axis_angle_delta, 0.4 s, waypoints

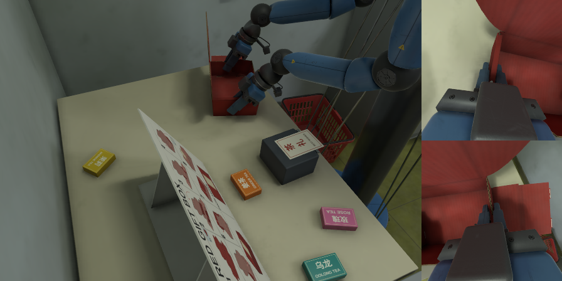R 447 -205 846, 49 5 -87, 11 -99 0, 12. L 429 17 832, 64 5 -77, 10 -100 2, 15. Base. Camera 468 855 1537, 3 -70 -72, -100 -4 0

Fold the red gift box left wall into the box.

right position: 0.2 -1.8 4.2; rotation: -0.32 0.94 -0.12 3.5; gripper: 2.5
left position: 0.1 -0.1 -0.4; rotation: 0.56 -0.63 0.53 0.7; gripper: 0.9
base: 0.0 0.0 0.0
